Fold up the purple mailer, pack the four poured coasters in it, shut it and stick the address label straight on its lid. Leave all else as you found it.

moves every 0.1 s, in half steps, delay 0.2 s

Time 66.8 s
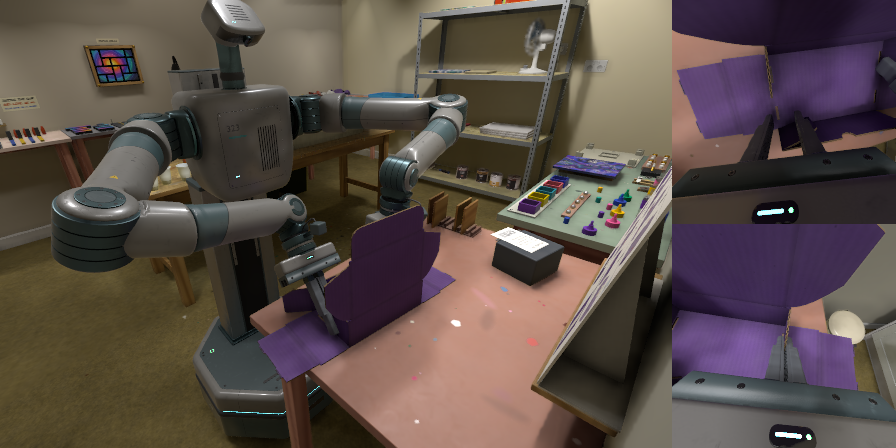C527 R497630376538577449420500441002e414555353 L525630420489599492420486441040e578544493

hold
hold
L518500498500500500460
L535500499
L549500507
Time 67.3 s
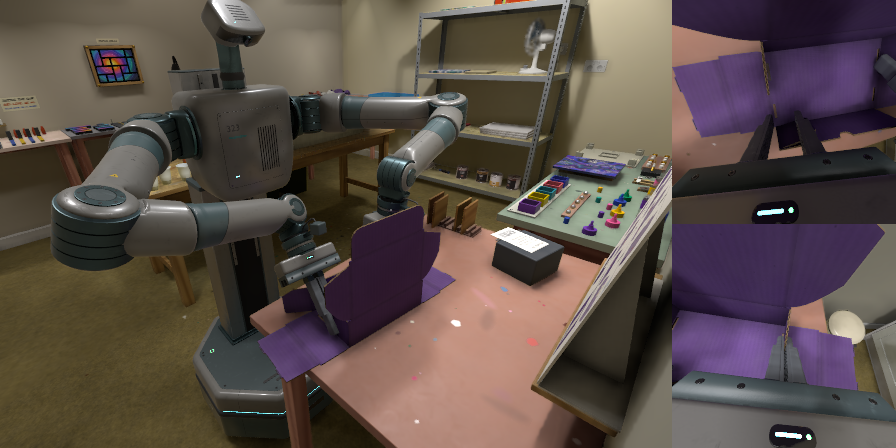C527 R497630376538577449420500440002e414554353 L525630420489599492420486441038e578543494

L554500518
L558496530502500499500
L565492537504502495500
L583484542508502490500
L600480544512500485500
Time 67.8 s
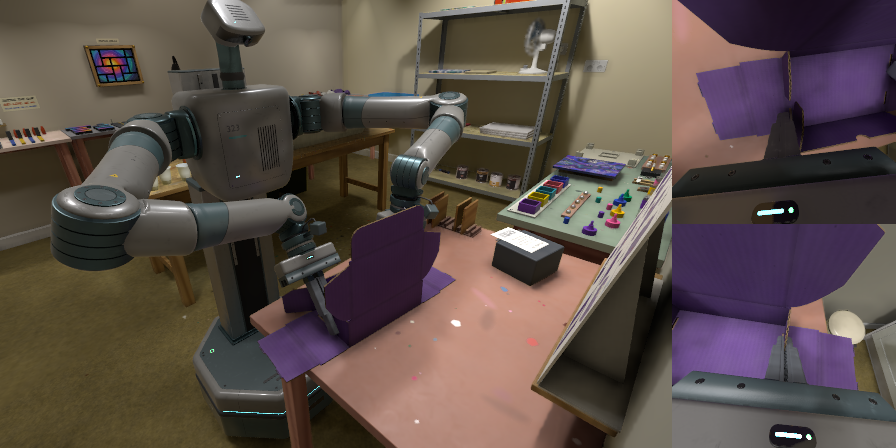C527 R497630376538577449420500440002e414554353 L536629424490599492420487441000e581543502

L615484544513500483500
L621494542512500485500e510480546
L607502535508500490500
L585508527506500494500
L557516516504500495500
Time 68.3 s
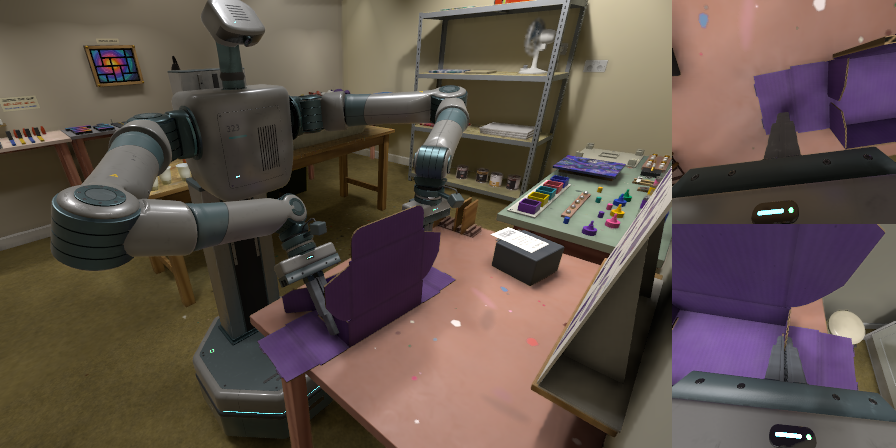C527 R497630376538577449420500440002e414554353 L556627433498600499419498441000e584539512

L537526510
L518534503
L506534499
L499526498
hold
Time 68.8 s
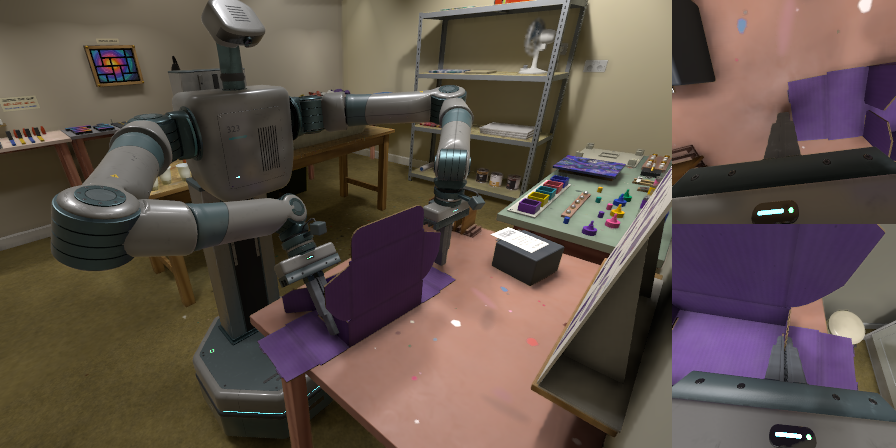C527 R497630376538577449420500440002e414554353 L566631436501600501419501441000e584541514

hold
hold
L489504490
L481502484
L478502483500500500500
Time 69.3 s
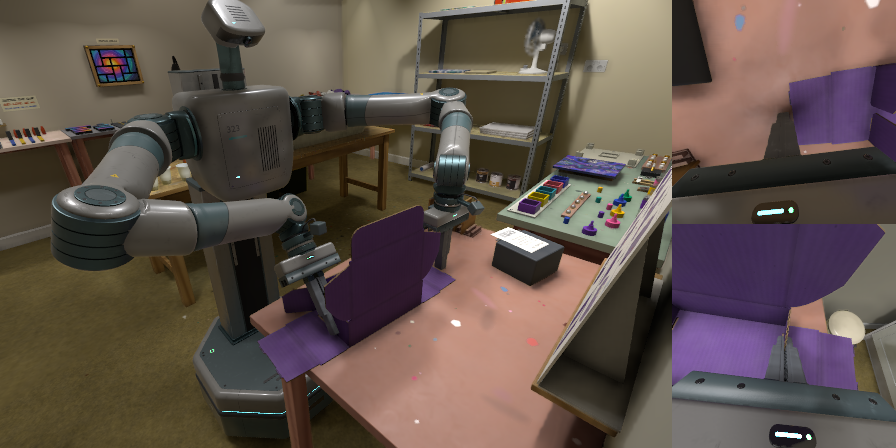C527 R497630376538577449420500440002e414554353 L566633436501600501419502441000e584542514

L485500488498500501500
L490492492494500509500
L489480490487500517500
L486470490479500527500
L484464486475500535500
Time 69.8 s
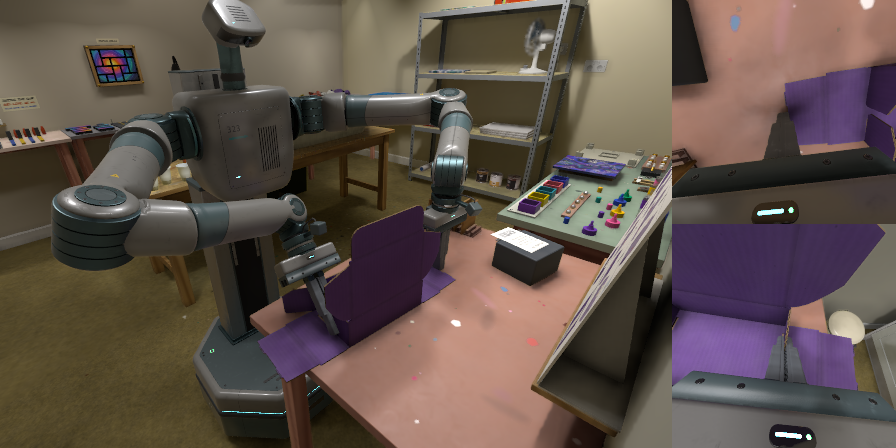C527 R497630376538577449420500440002e414554353 L565632435499600499420499441000e584542514

L481462484470500540500
L476462480469500541500e506522567
L468462475470500540500e504522556
L463468471473500536500e502522541
L463484471479500527500
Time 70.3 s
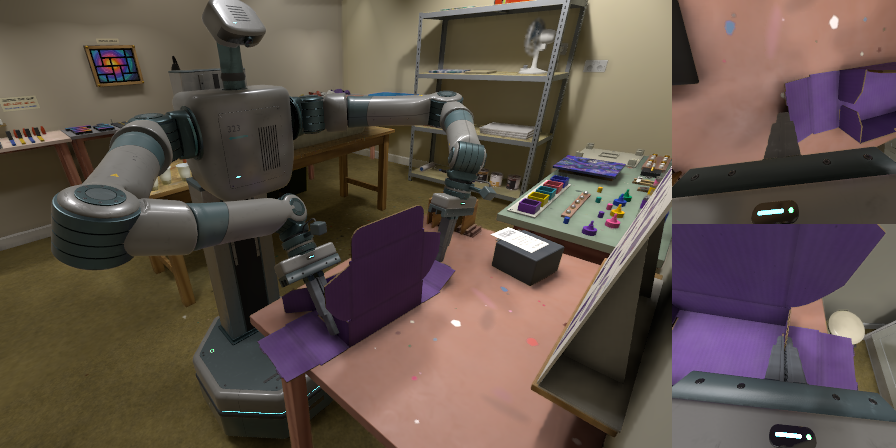C527 R497630376538577449420500440002e414554353 L562624433474595481424468444000e586545528

L467504473
L476520480496500505500
L479528482502500499500
L485522488
hold
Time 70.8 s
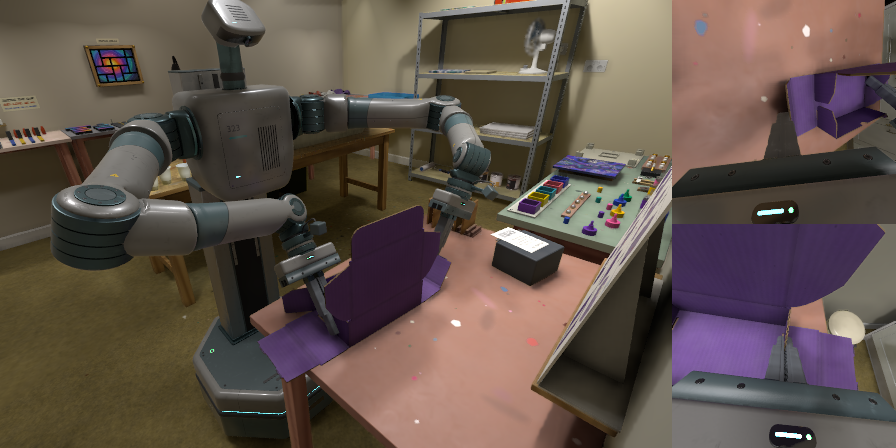C527 R497630376538577449420500440002e414554353 L556625428464590474428456447000e586549529

hold
hold
L496488498494500506527
L494474494490500514500
L482460486487500520500
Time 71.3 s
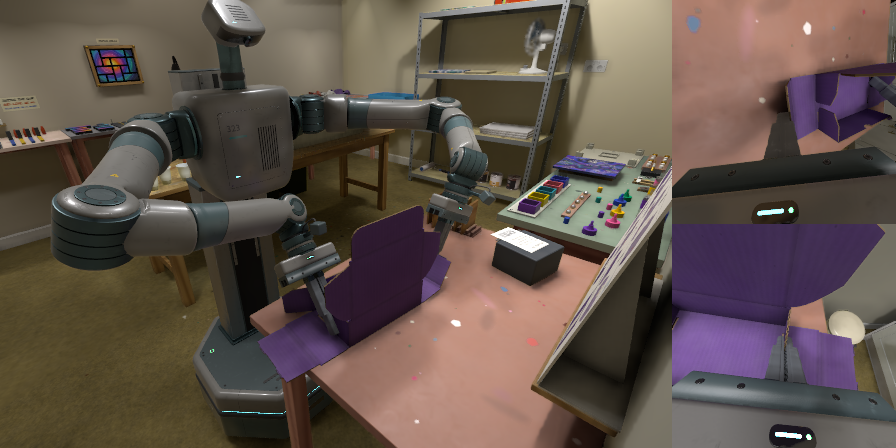C527 R497630376538577449420500440002e414554353 L555625428464589473428455447000e586550528

L467456473483500522500
L451460462483500525500
L441466454483500525500
L436480450485500521500e498520478
L435492449489500516500e497518469
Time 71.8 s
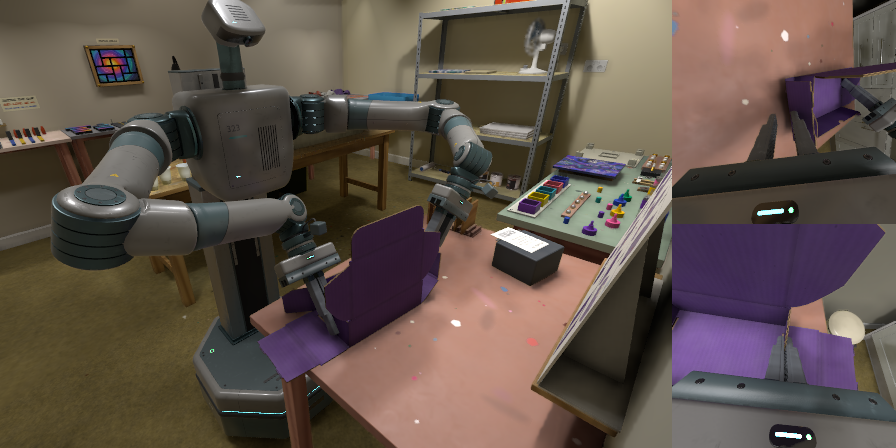C527 R497630376538577449420500440002e414554353 L549617423451579464436439453027e586553531

L440502453e497508462
L446506458502500499500
L454510465513500483500
L464514473525500465500
L477518482534500453500
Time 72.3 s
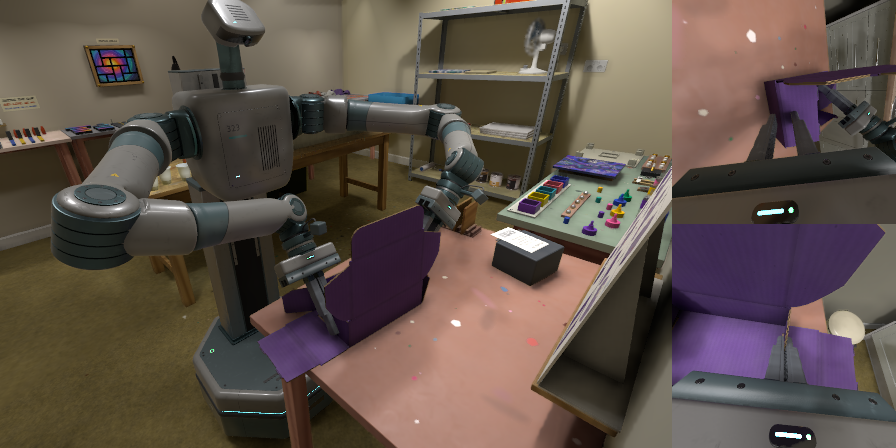C527 R497630376538577449420500440002e414554353 L536616414449577462438437454027e585553523

L491520489538500443500
L501522497532498438500
L506524499524496433500
L508530497517494433500e454424392
L507536496513494438500e450442394
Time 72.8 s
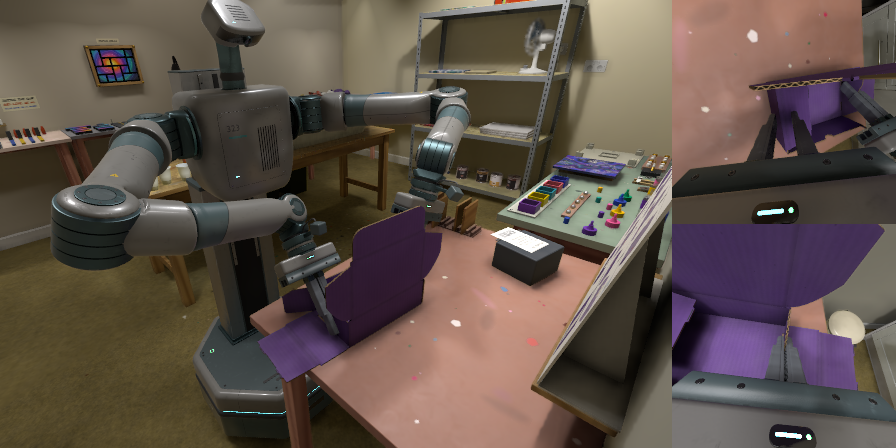C527 R497630376538577449420500440002e414554353 L534618412485597480421476444028e581537502

L507542496509496454500
L505542497
L511532503502498485500
L517520508498498489500
L514508508
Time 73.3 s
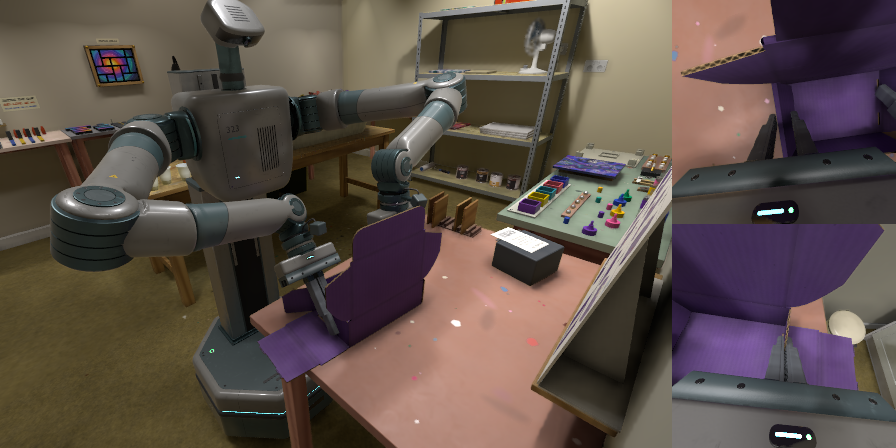C527 R497630376538577449420500440002e414554353 L534625412510598485419499441027e574531487

hold
L507502503501500497500
hold
hold
hold
